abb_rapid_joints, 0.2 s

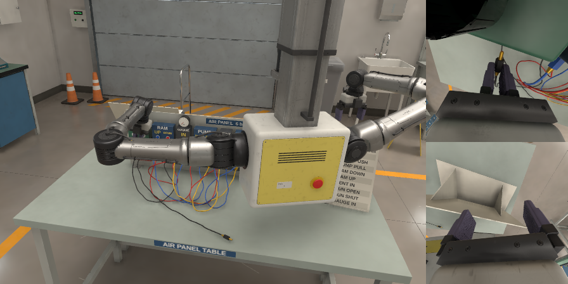R joints 8 114 8 127 119 -88 37, 326 -402 328, 0 0 -100, 0 -100 0, 94. L joints 79 82 -72 105 77 -93 7, 456 535 200, 15 19 -97, -24 -95 -22, 13. Torso joints 326. Base. Camera -921 420 828, 89 -15 -43, -15 -99 3
T_ROB_R: MoveAbsJ [8.1,114.3,8.3,126.9,119.2,-88.4,36.6], vmax, fine, tool0;
T_ROB_R: g_MoveTo 94.0;
T_ROB_L: MoveAbsJ [78.8,82.1,-72.1,105.5,76.9,-93.3,7.3], vmax, fine, tool0;
T_ROB_L: g_MoveTo 13.1;
Set_torso [326.3];
Set_base [0.0,0.0,0.0];

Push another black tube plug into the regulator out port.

T_ROB_R: MoveAbsJ [8.2,114.2,8.2,127.0,119.1,-88.4,36.6], vmax, fine, tool0;
T_ROB_L: MoveAbsJ [78.8,80.3,-72.2,104.2,76.7,-92.3,3.3], vmax, fine, tool0;
T_ROB_L: g_MoveTo 0.0;
